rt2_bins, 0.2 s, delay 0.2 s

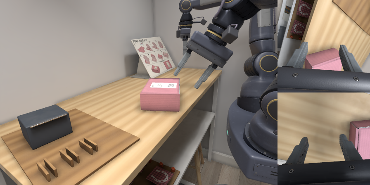R 401 -256 192, 0 0 -100, -19 98 0, 60. L 309 194 170, 53 10 -85, 83 15 53, 60. Base. Camera 227 693 303, 42 -85 -33, -91 -42 -6

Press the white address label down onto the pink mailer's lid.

1 128 128 128 128 128 128 116 128 128 128 128 128 128 116 128 128 128
